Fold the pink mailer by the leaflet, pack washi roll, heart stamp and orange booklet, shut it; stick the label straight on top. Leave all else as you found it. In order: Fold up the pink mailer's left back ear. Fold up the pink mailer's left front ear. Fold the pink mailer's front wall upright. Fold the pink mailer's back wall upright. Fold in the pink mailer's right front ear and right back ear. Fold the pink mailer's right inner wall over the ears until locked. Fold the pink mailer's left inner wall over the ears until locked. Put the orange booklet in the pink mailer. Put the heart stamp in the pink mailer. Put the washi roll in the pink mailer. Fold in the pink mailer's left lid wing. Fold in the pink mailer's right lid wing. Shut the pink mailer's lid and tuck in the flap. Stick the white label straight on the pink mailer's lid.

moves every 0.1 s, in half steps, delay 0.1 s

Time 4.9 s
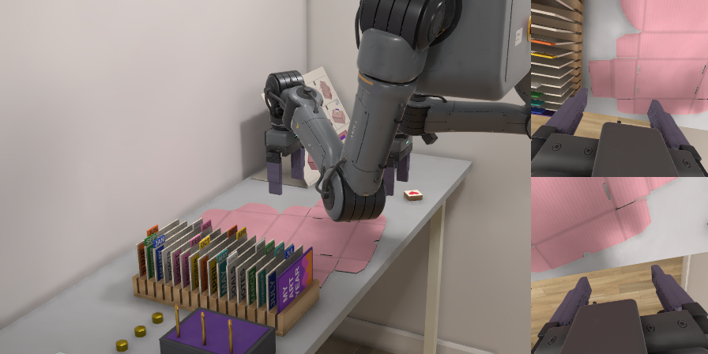C520 R574665670500600500550500587094e649614635 L507647631500600500550500587094e533620549

hold
R500496500 L500496500
R500486500e500486500 L500486500e500486500
R500474500e499472498 L500474500e500472500
R500464500e499462498 L500462500e500462500
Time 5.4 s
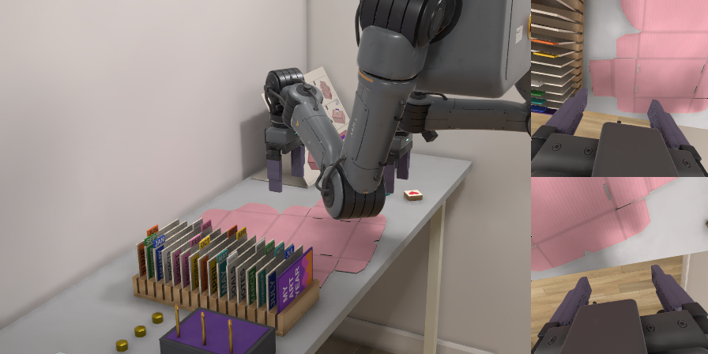C520 R574662670500600500550500587094e649612636 L507644631500600500550500587094e533618549

R500454500e502458506 L500454500e498458501
R500450500e504456507 L500450500e498458501
R500452500e504458505 L500454500e498458501
R500458500e501460502 L500458500e500460500
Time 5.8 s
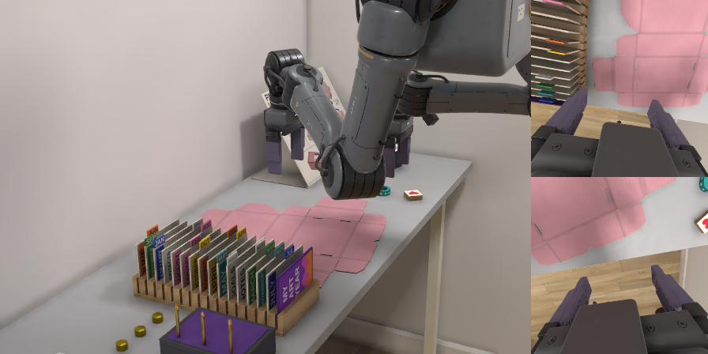C520 R574651670500600500550500587094e650601637 L507633631500600500550500587094e532607550

R500460500e500460500 L500460500e500460500
R500460500e500460500 L500460500e500460500
R500462500e500460500 L500462500e500460500
R500462500e499460498 L500464500e502460499
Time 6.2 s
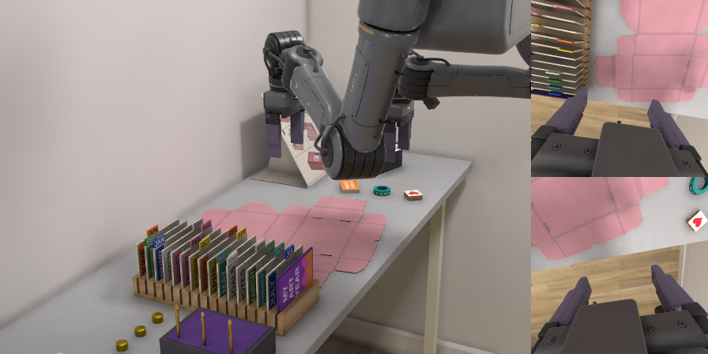C520 R574643670500600500550500587094e650594637 L507625631500600500550500587094e532600550

R500460500e499460498 L500460500e502460499
R500460500e499460498 L500460500e500460500
R500462500e499460498 L500462500e500460500
R500462500e497460497 L500462500e500460500
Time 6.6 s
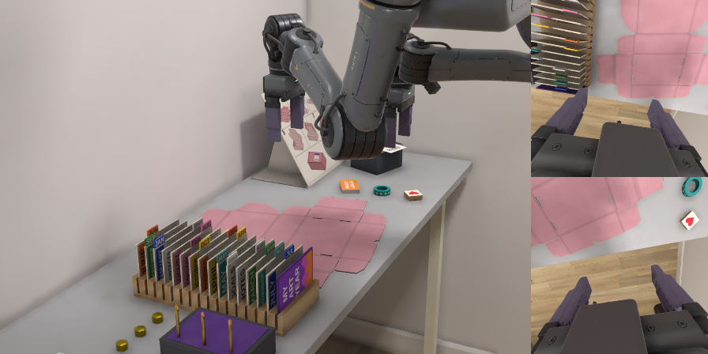C520 R574634670500600500550500587094e650585637 L507616631500600500550500587094e532591550

R500468500e496462493 L500468500e502460499
R500478500e494470489 L500478500e503468497
Re496486493
hold
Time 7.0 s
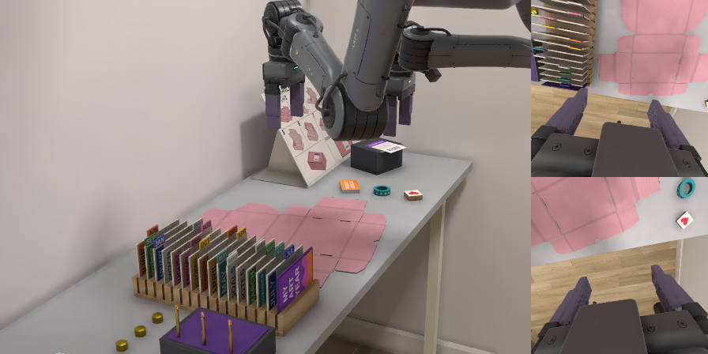C520 R574628670500600500550500587094e649577635 L507610631500600500550500587094e533583549

hold
hold
hold
hold
Re498502476
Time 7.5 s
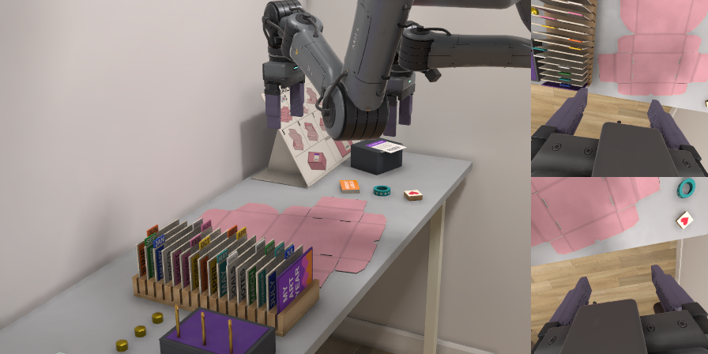C520 R574628670500600500550500587094e649577635 L507610631500600500550500587094e533583549

Re494504451
Re489504442
Re486502445
Re484502449
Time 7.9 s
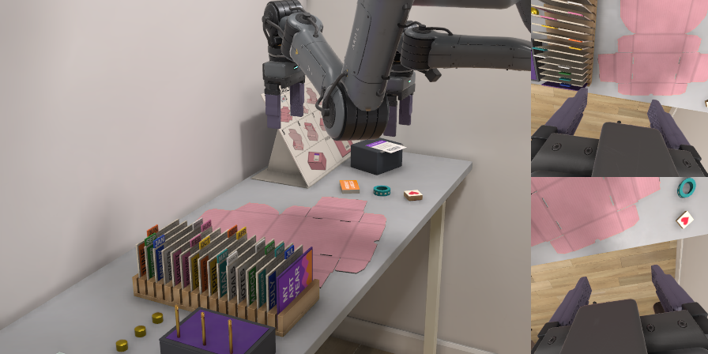C520 R574628670500600500550500587094e647578627 L507610631500600500550500587094e533583549

Re482502450
R499500498e481502451 L500502497500500500460
R486514480500488503500e481498448 L492516471500500500460
R473532457499472506500e488494453 L481538438500500500460
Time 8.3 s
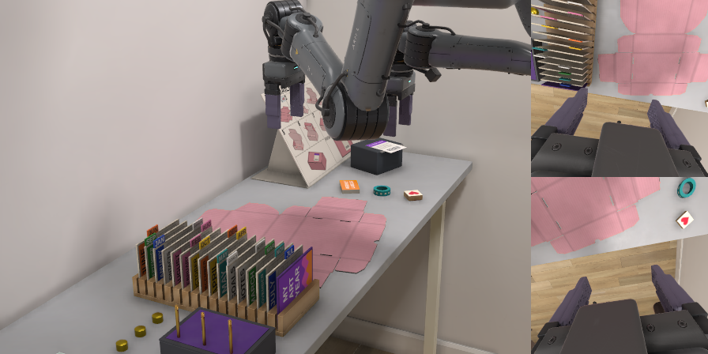C520 R574628670500600500550500587094e644578616 L507610631500600500550500587094e533583549

R466542443498464507500 L474550421498500501460
R466544443498462507500 L474552421498500501460
R464542444498464507500 L474550421498500501460
R466542443498464507500 L474550418498500501460
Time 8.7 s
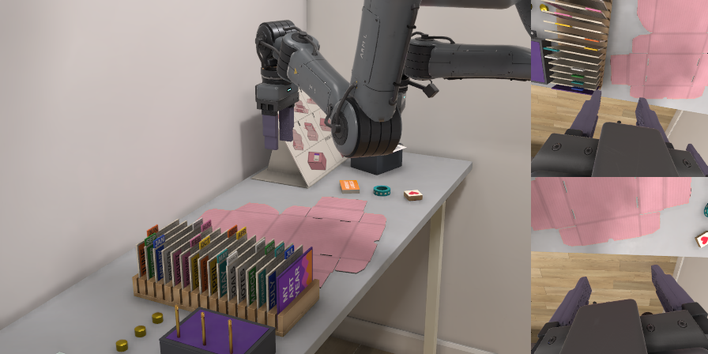C520 R567637660496600498527503596094e641577607 L501620616499600500550501587054e536586535

R466542443499464508500 L473550419498500501460
R466542443499464508500 L474550421498500501467
R464542444498464507500 L474552421
R464542444498464507500 L474552421
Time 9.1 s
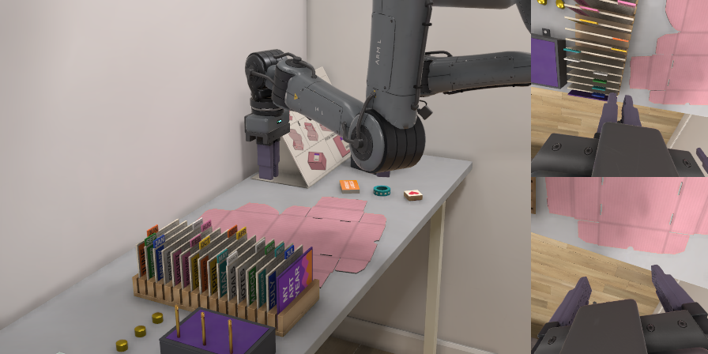C520 R560646647492600495499505600094e640576603 L496631598499600499550502587004e543587522

R464542444498464507500 L473550419498500501500
R466542443498464507500 L475550419
R466542443498462507500 L474550421
R468542441498464507500 L475550422497500500500
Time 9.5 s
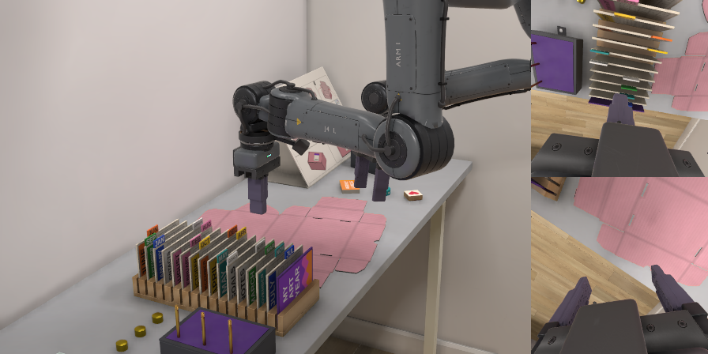C520 R552656634489599491471506595094e638577604 L490643580499600498550502587000e552587514

R464542444498464507500 L483534447
R466544443498464507500
R467542444498464507500e472512510
R467542444498464507500e469512510
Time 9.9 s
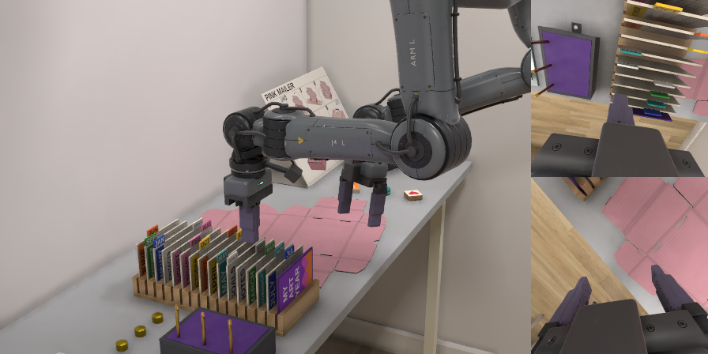C520 R544666621487598486445505583094e634580608 L486650568499600497550503587000e556586512

R465542441498464507500e465514513
R466542443498462507500 L500500500
R467542444498464507500
R469540446498466507500
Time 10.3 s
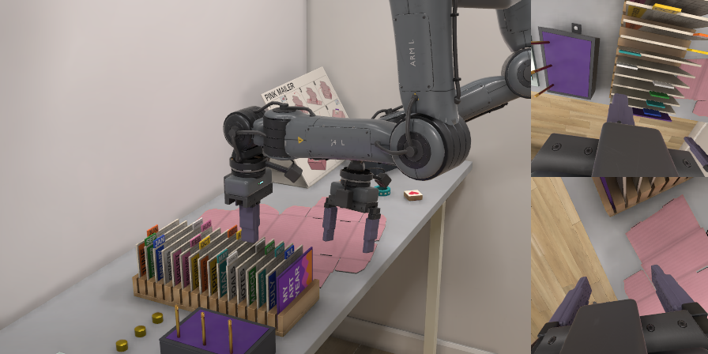C520 R536677607487597480421502561094e623584612 L486650568499600497550504587000e556586512

R480526462499476506500
hold
R502502499
hold
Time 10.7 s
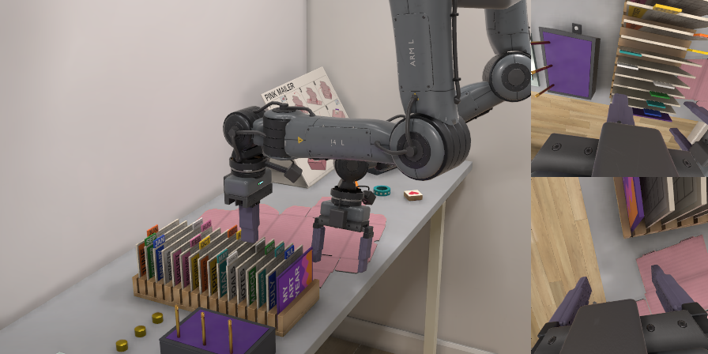C520 R532681600487597478413500550094e619585614 L486650568499600497550504587000e556586512

hold
B502496501
B506487505
B510477509
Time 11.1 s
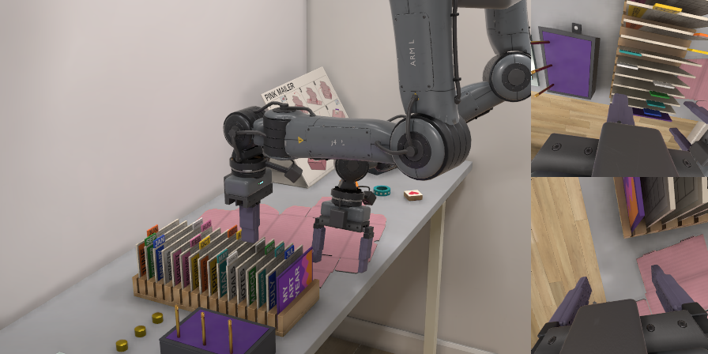C520 R532681601487597478413500550094e619585616 L486650569499600497550504587000e557586515

B515467512
B519458515
B522452517
B524447519
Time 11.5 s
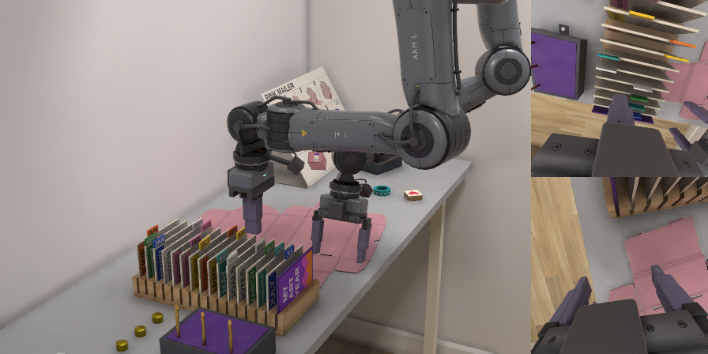C520 R533681613488597478412500547094e619585630 L488650580499600497547503588000e560586527

B526443521
B527441522
B527442522
B526445520
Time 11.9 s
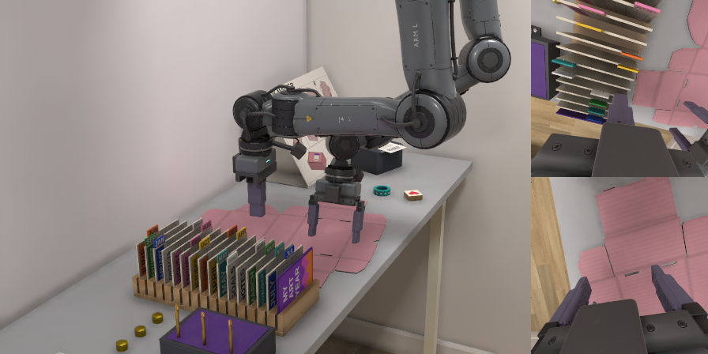C520 R533681638489597477409500541094e618585660 L490650602499600497541503591000e565586553

B524448519
B521454517
B518461514
B514470511
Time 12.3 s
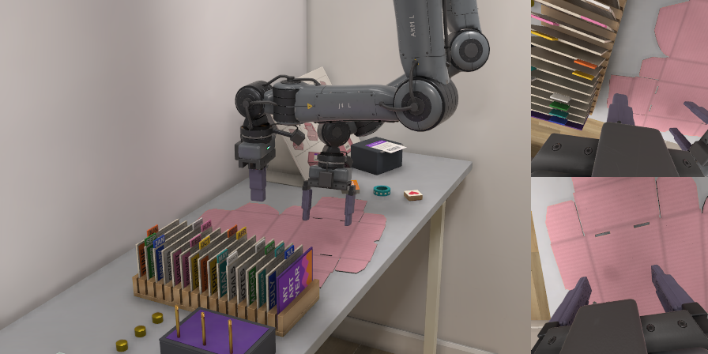C520 R531681661491597477407500536094e615585687 L491650622499600497535503593000e568586577

B509480508
B504490504
hold
hold
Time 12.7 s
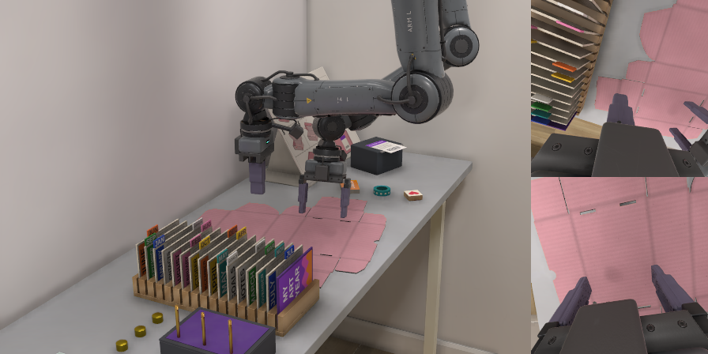C520 R530681670491597476406500533094e613585698 L491650630499600497533504594000e569586587

hold
hold
R500504500 L500506500
R493530498 L499540498
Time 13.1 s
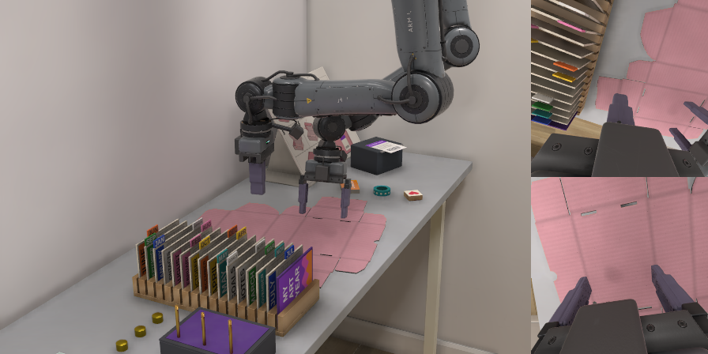C520 R530681669491597476406500533094e613585698 L490650629499600497533504594000e569586587

R489554496 L497574500
R492548499 L496588501
R499534498 L496590501
R506528498 L499592498
